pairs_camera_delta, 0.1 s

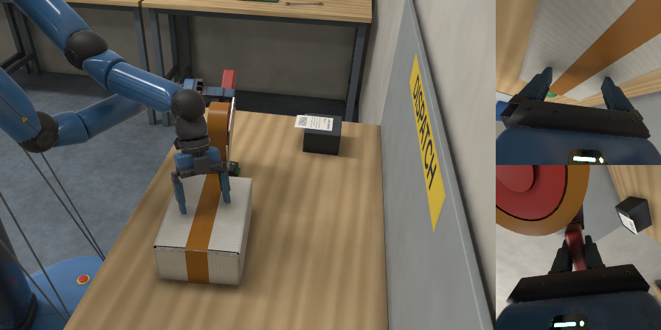R -46 -181 1271, 99 6 -8, 4 46 89, 26. L -98 86 1076, 14 96 24, 93 -21 29, 94. Base. Camera 837, 0 -81 -59

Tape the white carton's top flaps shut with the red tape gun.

R: position x=+2 y=-8 z=+8 rotation rx=-0.3 ry=+0.0 rz=-0.4 grip=-26 | L: position x=+0 y=+8 z=+6 rotation rx=+0.2 ry=-0.2 rz=-0.3 | base forward=+0 left=+0 turn_left=+0.0
